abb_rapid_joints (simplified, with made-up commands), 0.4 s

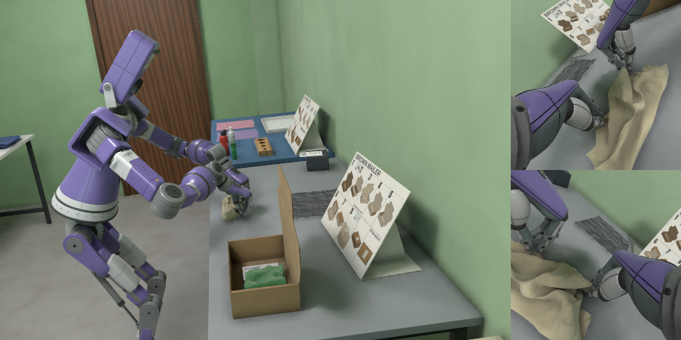R joints 70 33 -70 106 21 -73 61, 510 -58 27, 1 0 -100, 99 14 1, 0, tips 16 40 125, 23 51 126, 8 49 126, -13 47 122. L joints 60 39 -55 106 37 -60 22, 503 88 26, 1 -1 -100, -84 54 -1, 0, tips 18 -40 125, 23 -52 126, 8 -49 126, -12 -47 122. Torso joints 444. Base. Camera 492 -1744 779, 5 94 -33, 99 -8 -9
T_ROB_R: MoveAbsJ [70.0,33.1,-69.9,106.3,20.9,-73.4,61.3], v10, fine, tool0;
T_ROB_R: g_MoveTo 0.0;
T_ROB_R: Set_thumb [16.1,40.0,125.3];
T_ROB_R: Set_index [22.5,51.2,126.0];
T_ROB_R: Set_middle [7.8,49.1,126.5];
T_ROB_R: Set_ring [-12.6,47.0,121.8];
T_ROB_L: MoveAbsJ [60.4,39.1,-54.8,105.9,37.4,-60.1,22.3], v10, fine, tool0;
T_ROB_L: g_MoveTo 0.0;
T_ROB_L: Set_thumb [17.9,-40.4,125.3];
T_ROB_L: Set_index [23.0,-52.3,126.2];
T_ROB_L: Set_middle [8.0,-48.8,126.3];
T_ROB_L: Set_ring [-12.4,-47.1,121.5];
Set_torso [444.2];
Set_base [0.0,0.0,0.0];

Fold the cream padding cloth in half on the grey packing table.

T_ROB_R: MoveAbsJ [71.5,33.6,-68.2,109.3,22.4,-77.0,61.4], v80, fine, tool0;
T_ROB_R: Set_thumb [18.9,74.1,108.5];
T_ROB_R: Set_index [18.8,31.7,117.0];
T_ROB_R: Set_middle [5.1,37.6,120.1];
T_ROB_R: Set_ring [-12.6,47.2,121.8];
T_ROB_L: MoveAbsJ [61.2,39.1,-52.7,109.8,35.3,-65.6,27.9], v80, fine, tool0;
T_ROB_L: Set_thumb [19.2,-74.9,108.4];
T_ROB_L: Set_index [19.4,-32.3,116.9];
T_ROB_L: Set_middle [4.6,-38.4,120.5];
T_ROB_L: Set_ring [-12.4,-47.8,121.5];
Set_base [0.0,-0.2,0.0];
